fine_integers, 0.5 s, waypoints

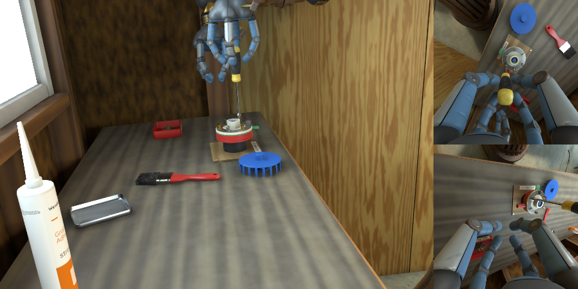R 632 -531 1145, 5 42 -90, 77 57 31, 30, tips 0 -25 179, 24 0 179, 0 25 179, -25 0 179. L 600 -352 1224, 0 0 -100, 36 93 0, 42, tips 0 31 179, 30 0 179, 0 -31 179, -30 0 179. Base. Camera 863 868 1383, -14 -94 -32, -98 18 -9
63233,-53120,114509,-12557,-26536,-6234,2988,0,-2490,17878,2449,8,17880,39,2458,17902,-2485,-13,17856,59985,-35178,122428,5822,30860,-59,4207,0,3100,17899,3022,-17,17852,5,-3067,17870,-3048,47,17918,0,0,0

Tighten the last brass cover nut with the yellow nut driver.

63206,-53091,114472,-12561,-26560,-6237,3005,0,-2431,17879,2411,8,17878,39,2421,17900,-2445,-13,17853,60025,-35215,122442,-9100,30057,-5,4215,0,3108,17898,3034,-17,17848,5,-3022,17891,-2974,46,17850,-12,70,6
